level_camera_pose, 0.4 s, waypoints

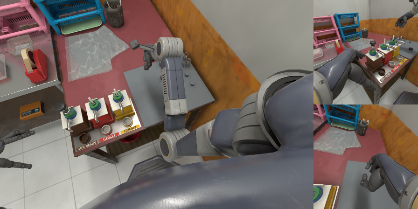R -53 540 464, -34 94 -4, -7 2 100, 8, tips 17 31 106, 18 63 108, 6 44 74, -10 40 66, -22 39 60. L -463 572 96, 55 79 26, 8 26 -96, 96, tips 15 12 123, 21 -106 124, 4 -106 125, -13 -107 122, -28 -104 102. Base. Head -22 64. Camera 764, 0 90 44, 100 0 0
R487635366466594496493502600008t500500500i500500500m500500500r500500500l500500500 L384643274555579526508526404096t500500500i500500500m500500500r500500500l500500500 B500500500 E500500

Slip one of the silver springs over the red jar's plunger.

R510643386499600500496500600008m500500499l501501499
